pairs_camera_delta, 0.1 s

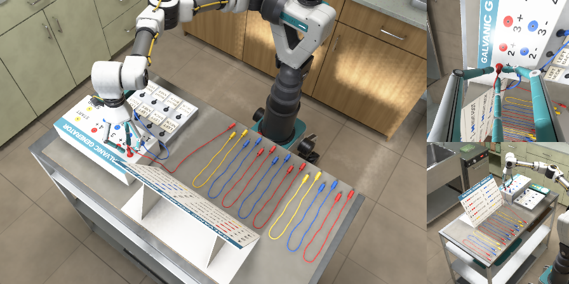R -275 18 1198, 1 65 76, 83 -43 36, 22, tips 0 -17 200, 15 9 200, -15 8 200. Base. Camera 1157, 1 -55 -84

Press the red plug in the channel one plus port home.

position x=-1 y=-1 z=+0 rotation rx=+0.0 ry=-0.2 rz=+0.2 grip=-1 thumb thumb_x=+0 thumb_y=+0 thumb_z=+0 index index_x=+0 index_y=+0 index_z=+0 middle middle_x=+0 middle_y=+0 middle_z=+0 | base forward=+0 left=+0 turn_left=+0.0
